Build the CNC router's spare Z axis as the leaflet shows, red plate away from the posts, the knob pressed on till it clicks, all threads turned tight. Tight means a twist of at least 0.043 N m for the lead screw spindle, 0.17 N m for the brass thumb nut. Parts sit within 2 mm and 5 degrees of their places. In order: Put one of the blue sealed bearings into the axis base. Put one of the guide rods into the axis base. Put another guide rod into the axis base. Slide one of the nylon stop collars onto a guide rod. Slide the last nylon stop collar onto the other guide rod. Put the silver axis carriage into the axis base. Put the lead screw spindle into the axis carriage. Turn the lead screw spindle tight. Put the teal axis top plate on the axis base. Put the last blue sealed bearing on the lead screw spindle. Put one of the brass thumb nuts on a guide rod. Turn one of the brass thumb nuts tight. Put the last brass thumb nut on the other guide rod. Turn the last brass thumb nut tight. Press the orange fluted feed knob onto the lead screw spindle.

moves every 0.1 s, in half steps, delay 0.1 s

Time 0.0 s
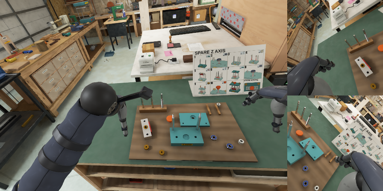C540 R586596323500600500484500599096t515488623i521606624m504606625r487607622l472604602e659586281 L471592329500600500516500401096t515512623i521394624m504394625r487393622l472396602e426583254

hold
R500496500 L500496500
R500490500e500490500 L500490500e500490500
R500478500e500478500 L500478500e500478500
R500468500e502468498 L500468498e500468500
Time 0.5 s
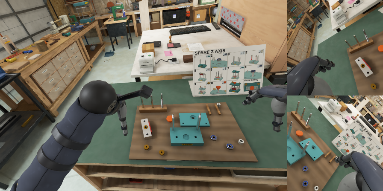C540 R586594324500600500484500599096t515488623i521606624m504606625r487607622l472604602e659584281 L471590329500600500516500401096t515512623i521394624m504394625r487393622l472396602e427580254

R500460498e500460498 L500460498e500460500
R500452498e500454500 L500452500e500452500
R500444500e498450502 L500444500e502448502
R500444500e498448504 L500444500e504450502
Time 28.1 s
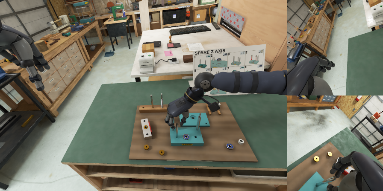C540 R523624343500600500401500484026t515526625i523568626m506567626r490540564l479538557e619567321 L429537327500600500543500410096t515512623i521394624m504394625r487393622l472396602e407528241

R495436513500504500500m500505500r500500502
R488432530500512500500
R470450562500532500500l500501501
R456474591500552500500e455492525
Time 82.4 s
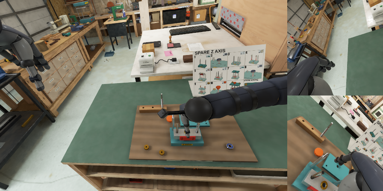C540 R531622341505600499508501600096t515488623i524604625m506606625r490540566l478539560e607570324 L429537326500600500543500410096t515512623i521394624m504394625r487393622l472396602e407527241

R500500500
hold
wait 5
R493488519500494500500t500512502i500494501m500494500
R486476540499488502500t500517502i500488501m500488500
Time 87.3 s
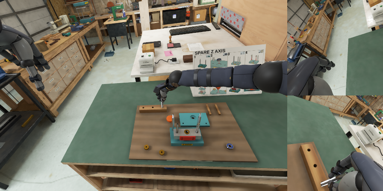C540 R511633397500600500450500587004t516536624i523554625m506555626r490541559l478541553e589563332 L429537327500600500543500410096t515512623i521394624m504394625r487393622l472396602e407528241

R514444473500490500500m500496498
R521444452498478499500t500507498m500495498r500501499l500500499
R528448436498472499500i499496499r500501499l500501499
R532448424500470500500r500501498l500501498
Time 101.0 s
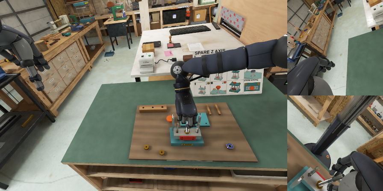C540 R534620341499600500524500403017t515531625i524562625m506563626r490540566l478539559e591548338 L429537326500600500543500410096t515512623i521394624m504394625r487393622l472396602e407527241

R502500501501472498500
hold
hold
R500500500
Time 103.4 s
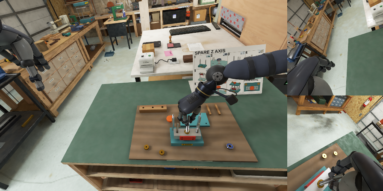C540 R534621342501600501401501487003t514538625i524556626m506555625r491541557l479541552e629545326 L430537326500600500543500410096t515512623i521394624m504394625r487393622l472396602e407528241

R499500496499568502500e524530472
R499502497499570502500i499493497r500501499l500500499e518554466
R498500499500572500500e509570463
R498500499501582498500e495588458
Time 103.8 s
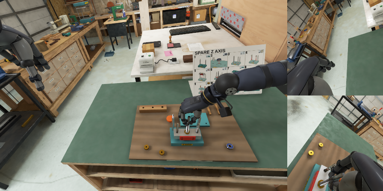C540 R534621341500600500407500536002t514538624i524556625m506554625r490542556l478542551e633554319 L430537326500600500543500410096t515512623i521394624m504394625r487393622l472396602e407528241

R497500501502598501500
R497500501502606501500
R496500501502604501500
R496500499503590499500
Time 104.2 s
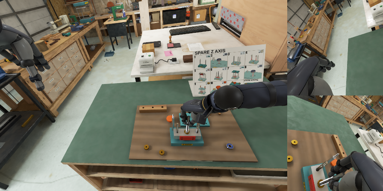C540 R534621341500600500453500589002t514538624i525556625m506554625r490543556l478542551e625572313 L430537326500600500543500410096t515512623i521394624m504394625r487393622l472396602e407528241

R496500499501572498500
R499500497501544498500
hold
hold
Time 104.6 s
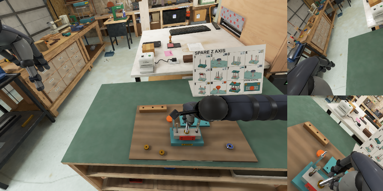C540 R534621341500600501496499600002t514538624i525556625m506554625r490543556l478542551e616580311 L429537327500600500543500410096t515512623i521394624m504394625r487393622l472396602e407528241

R500498500
hold
hold
hold
hold
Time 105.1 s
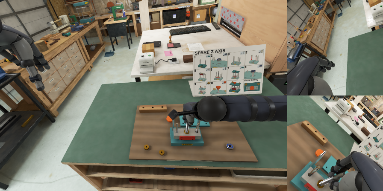C540 R534621341500600501496499600002t514538624i525556625m506554625r490543556l478542551e616580312 L429537327500600500543500410096t515512623i521394624m504394625r487393622l472396602e407528241

hold
R500496500500480500500t502506498i498495498m500498499
R500498500500456500500t500501500i500499500m500499500e541464510
R500498500498430499500t500499500i500501500m500501500
R501498498498412499500t500498500i500502500m500503500
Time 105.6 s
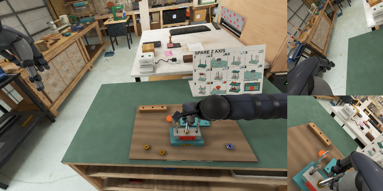C540 R534621341501600501474499596003t514537625i525557626m506553625r490543556l478542551e623574313 L429537326500600500543500410096t515512623i521394624m504394625r487393622l472396602e407528241

R501500498500404500500t500497500i500504500m500505500
R500500500497402501500t500495499i500506499m500508500r500499502l500499501
R500500500497408501500t500495500i500504500m500507501r500497503e529424527
R500498500499416502500i499502500r500498506l501498505e510416539
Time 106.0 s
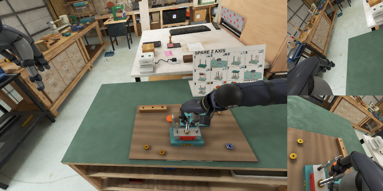C540 R534621341501600501417501556013t514533624i525562625m506560625r490542557l478541551e633559317 L430537326500600500543500410096t515512623i521394624m504394625r487393622l472396602e407528241

R501500503499422502500m501501500r500499504l501499504e494420542
R503500503498428499500t501500500r500500503e483438538
R503500503498432499500r500500502l500500502
R501500503498432499500r500500502
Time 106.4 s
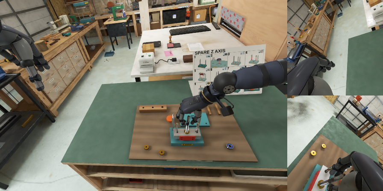C540 R534621341501600501400501503017t515531624i524563625m506562625r490540562l478540555e630546325 L429537326500600500543500410096t515512623i521394624m504394625r487393622l472396602e407528241

R500500500498424499500r500500502l500500502e462502523
R498500499500416500500r500500502
R497500501500406500500r500500502l500500502e435510530
R498500499498398499500r500500502
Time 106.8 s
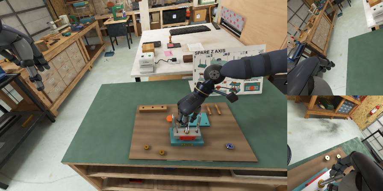C540 R534621342500600501415501447017t515531624i524563625m507562625r490540564l478540558e620548330 L430537326500600500543500410096t515512623i521394624m504394625r487393622l472396602e407528241

R498498499498396499500
R498500499499396497500l501500501e407504529
R497500501501394498500
R500500500501394498500
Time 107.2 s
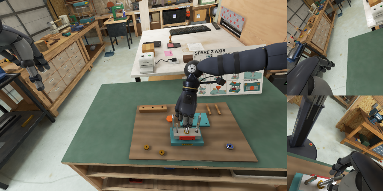C540 R534621342499600500476500403017t515531624i524563625m507562625r490540566l479539559e601549336 L429537327500600500543500410096t515512623i521394624m504394625r487393622l472396602e407528241

R500500500501408496500e424492512
R500500500501428496500
R500500500501454498500
hold
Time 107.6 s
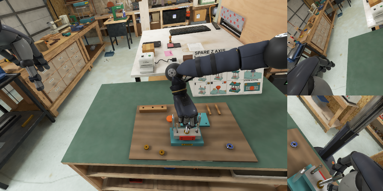C540 R533621342500600500537500407017t515531624i524563625m507562625r490540566l479539559e589548338 L429537326500600500543500410096t515512623i521394624m504394625r487393622l472396602e407527241

R502500501
hold
hold
hold
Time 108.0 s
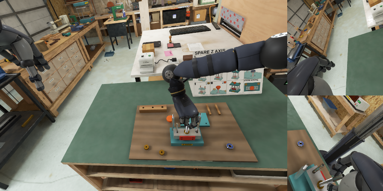C540 R534621342500600500540500408017t515531624i524563625m507562625r490540566l479539559e589548338 L430537327500600500543500410096t515512623i521394624m504394625r487393622l472396602e407527241

hold
R500502500
hold
hold
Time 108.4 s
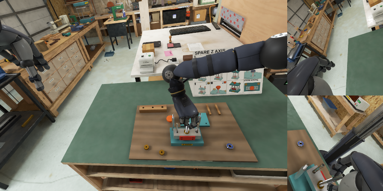C540 R534621342500600500540500408017t515531624i524563625m507562625r490540566l479539559e589548338 L429537326500600500543500410096t515512623i521394624m504394625r487393622l472396602e407527241

hold
R501500498t500505500i500495500m500496500
hold
Rt500505500i500495500m500495500
Rt500505500i500495500m500495500
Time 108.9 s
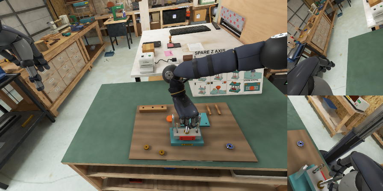C540 R534621342500600500540500408008t515535624i524558625m507558625r490540566l479539559e589548338 L429537326500600500543500410096t515512623i521394624m504394625r487393622l472396602e407527241

Rt500499500i500495500m500495500
R502500501500502500500t500499500i500494500m499500500
R502500501500520500500t500504499i500499499m500499499
R500500500500544500500t501510498i499499499m500498499r500500499l500500499
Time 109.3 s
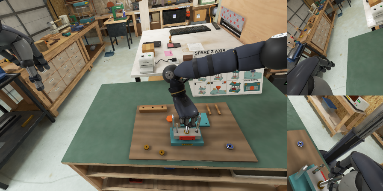C540 R534621342500600500535500406006t515534625i524553626m506557625r490540566l479539559e590549338 L429537326500600500543500410096t515512623i521394624m504394625r487393622l472396602e407527241

R500500500500566500500t501512497i499499499m500496499r500500497l500500497e546504495
R503502499499584502500t501509497
R503502499501598503500i499496499m499494498r500500497e584502484
R503500499502604501500t501508497i499495498m499494497r500500497l501501498
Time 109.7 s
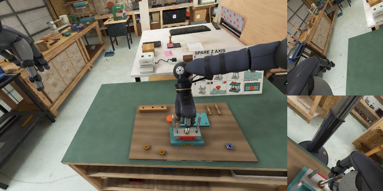C540 R534621342500600501476501403004t515537624i524555626m506556626r490540563l479540557e603549335 L429537327500600500543500410096t515512623i521394624m504394625r487393622l472396602e407528241

R503500499499606502500t501510497i499495498l501501498
R503500499499606502500r500500497l501501498e591490468
R503500499499600502500t502511497r500500497l500500498
R501500498501592503500t502510497l500500498
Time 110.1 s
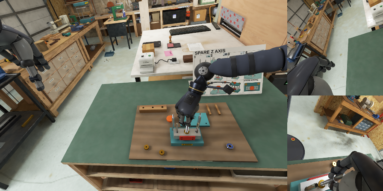C540 R534622342501600500415501448003t514537624i524554625m506556625r490540560l479541554e622548329 L429537327500600500543500410096t515512623i521394624m504394625r487393622l472396602e407528241

R501500496502584501500m500494497r500501497l500500498
R501500496502574501500
R501500498499570502500e531502479
R499500497499568502500r499501499l500501499e527530471
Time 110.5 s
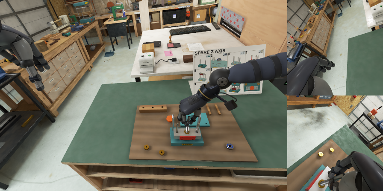C540 R534622341501600500400501503002t515538624i524554625m506556625r490541557l479541552e630546325 L429537326500600500543500410096t515512623i521394624m504394625r487393622l472396602e407527241

R499500496502570501500e523552464
R499500497502574501500e514570458
R498500499502582501500r500502499e498582457
R500500500501596498500
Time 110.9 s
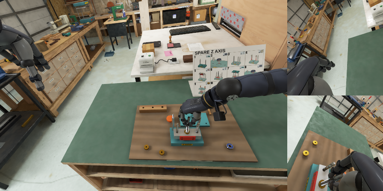C540 R534622341500600500416500555002t515538624i524554625m506556625r490542556l478542551e633560316 L430537326500600500543500410096t515512623i521394624m504394625r487393622l472396602e407528241

R500500500503604499500
R497500501503606499500
R498500499502594501500
R500498500501576498500
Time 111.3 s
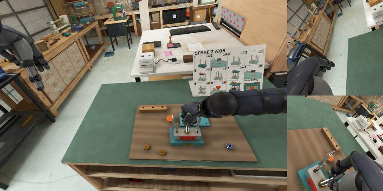C540 R534622341499600500476500597002t515538624i524554625m506556625r490543556l478542551e622576312 L429537327500600500543500410096t515512623i521394624m504394625r487393622l472396602e407528241

R501498498501548498500
R501498498501520498500
R501498498t501508498m500495498
Rt501506498i499496499
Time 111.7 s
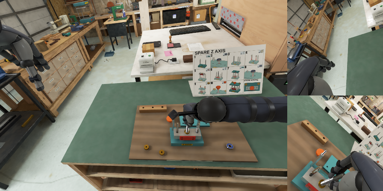C540 R534622341499600500497500600003t515537624i524554625m506556625r490543556l478542551e616581311 L429537327500600500543500410096t515512623i521394624m504394625r487393622l472396602e407528241

Rr500500501
Rl500500501
hold
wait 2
R503498499500480500500t501505499i499498499m500497499
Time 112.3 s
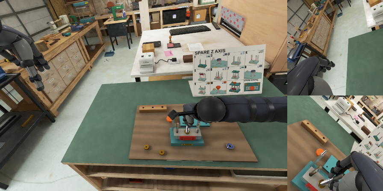C540 R534622341500600500497500600003t515537624i524554626m506556625r490543557l478542552e616581311 L429537327500600500543500410096t515512623i521394624m504394625r487393622l472396602e407528241

R503498499500456500500t500501500i500499500m500499500e543464511
R503498499500430500500t500499500i500501500m500501500
R502498501500412500500t499498500i500502500m500503500
R503498499500402500500t499497500i500503500m500504500
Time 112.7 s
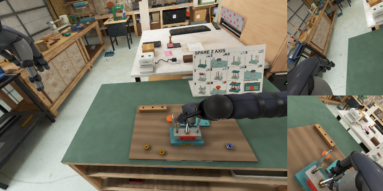C540 R534622341501600501459500591005t515535625i524556626m506556626r490543557l478542552e627571313 L429537326500600500543500410096t515512623i521394624m504394625r487393622l472396602e407528241

R503500499498400499500t500496500i500505500m500505500
R500500500497406501500i500507499m500504500r500498503l501498503e528422529
R499498502499414502500i499506499r500499503l500499503e509416541
R501498503499422502500i499503500r500497504l501498505e493420544
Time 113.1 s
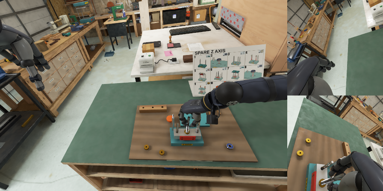C540 R534622341501600500410501543015t515532625i524562625m506562625r490542559l478540554e633555319 L430537326500600500543500410096t515512623i521394624m504394625r487393622l472396602e407528241

R501498503499428502500r500499506e480436540
R501498504499432502500i500499500l501499504
R501500503497434501500l500500502
R500500500498426499500r500500502l500500502
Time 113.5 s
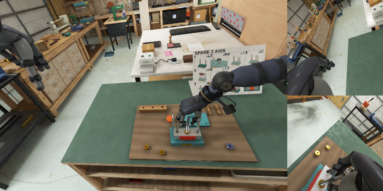C540 R535622341501600501400501491016t515531625i523563625m506562625r490540565l479539558e629547325 L429537326500600500543500410096t515512623i521394624m504394625r487393622l472396602e407528241

R497498501500416500500e450506527
R497498501500406500500
R497500501500400500500
R497500501498396499500e413510531
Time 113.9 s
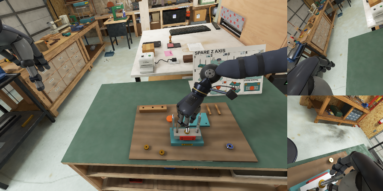C540 R535622342500600501426501433016t515531625i524563625m506562625r490540566l479539560e616549331 L430537326500600500543500410096t515512623i521394624m504394625r487393622l472396602e407528241

R498500499499394497500
R498500499501392498500
R500500500501392498500e409494519
R500500500501406498500
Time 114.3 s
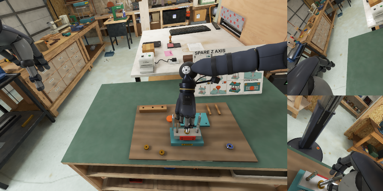C540 R534622341499600500495500400016t515531625i524563625m506562625r490540566l479539560e597549337 L429537327500600500543500410096t515512623i521394624m504394625r487393622l472396602e407528241

R499500502501424498500
R500500500501452498500
R502500501503480499500
hold
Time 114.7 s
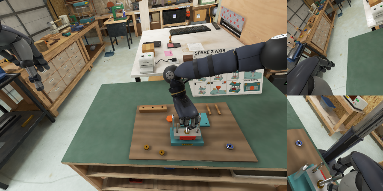C540 R534622341500600500541500409016t515531625i524563625m506562625r490540566l479539560e589549338 L429537326500600500543500410096t515512623i521394624m504394625r487393622l472396602e407528241

hold
hold
hold
hold
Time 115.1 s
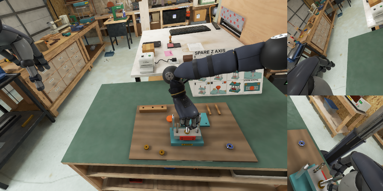C540 R534622342500600501542501409016t515531625i524563625m506562625r490540566l479539560e589549338 L430537326500600500543500410096t515512623i521394624m504394625r487393622l472396602e407528241

R498502499
hold
R500500500
hold
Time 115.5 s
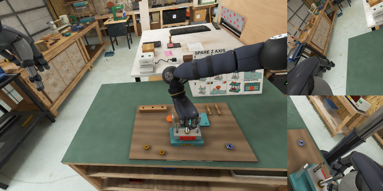C540 R534622342500600501542501409016t515531625i524563625m506562625r490540566l479539560e588549338 L429537326500600500543500410096t515512623i521394624m504394625r487393622l472396602e407528241

hold
R500500500498500499500t500506500i500496500m501495500
R502500501
Rt500506500i500496500m500495500
Rt500504500i500495500m500494500
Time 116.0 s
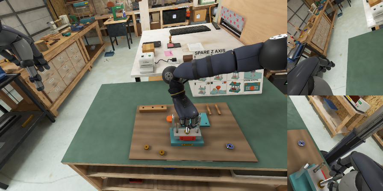C540 R534622342500600500542500409008t515536625i524559625m507558626r490540566l479539560e588549338 L429537326500600500543500410096t515512623i521394624m504394625r487393622l472396602e407528241

Rt500500499
R501500498500504500500t500500499i500495500m500500499
R500500500500522500500t500505499i500499500m500497499
R500500500500544500500t501511498i500499499m499496498r500500499l500500499e528498499
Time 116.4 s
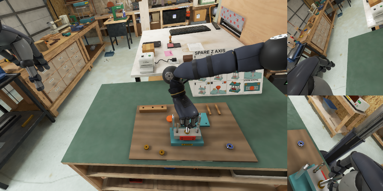C540 R534622342500600500535500406006t515535625i524556626m507556626r490540566l479539560e589549337 L429537326500600500543500410096t515512623i521394624m504394625r487393622l472396602e407528241

R502502501500566500500t501512497i499498499m499494498r500500497l501500497
R502502501500584500500t501510497
R503502499500598500500t501509497i499495498r500500497e582504484
R503502499502604501500t501510497i499494498r500500497l501500497
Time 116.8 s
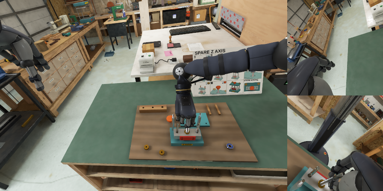C540 R534622342501600500477500403003t515538625i524557626m506555626r490540563l479539557e602550336 L429537327500600500543500410096t515512623i521394624m504394625r487393622l472396602e407528241

R503502499502606501500t501511496m500494497
R503500499499606502500r500500497e593490469
R503500499499602502500r500500497l500500498
R501502498500596500500i498494498l500500498
